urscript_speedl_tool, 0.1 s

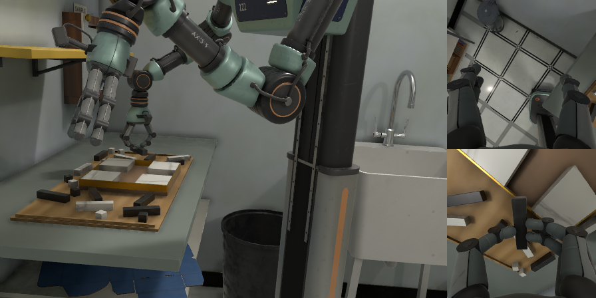R -278 333 1393, 0 100 0, -77 -1 -64, 14, tips 0 -17 130, 12 14 131, -12 14 131. L -203 121 593, -26 92 -29, -45 16 88, 126, tips 0 75 145, 12 -74 147, -12 -74 147. Base. Camera 410, 1 22 97, 100 -6 0

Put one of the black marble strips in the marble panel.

speedl(in_tool([0.097, 0.064, 0.003, 0.01, 0.01, 0.69]), a=5) # right
rq_move(255) # right
set_thumb([0.000, 0.000, 0.000]) # right
set_index([0.000, 0.000, 0.000]) # right
set_middle([0.000, 0.000, 0.000]) # right
speedl(in_tool([0.000, 0.000, 0.000, 0.00, 0.00, 0.00]), a=5) # left
rq_move(0) # left
set_thumb([0.000, 0.000, 0.000]) # left
set_index([0.000, 0.000, 0.000]) # left
set_middle([0.000, 0.000, 0.000]) # left
set_base([0.000, 0.000, 0.00])
